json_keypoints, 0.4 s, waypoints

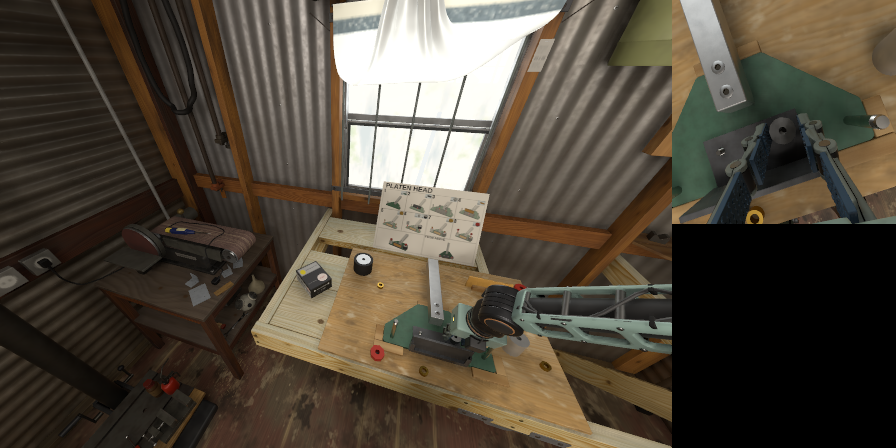R 449 66 64, 33 5 -94, 17 -99 0, 35. Base. Camera -5 181 689, 69 43 -58, 53 -85 0
{"arm": {"points": [409.5, 59.3, 177.3, 444.8, 92.9, 64.2, 453.9, 38.6, 64.3]}, "base": [0.0, 0.0, 0.000]}

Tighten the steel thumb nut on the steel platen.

{"arm": {"points": [409.7, 59.5, 177.2, 444.5, 96.8, 64.1, 454.8, 34.5, 64.4]}}
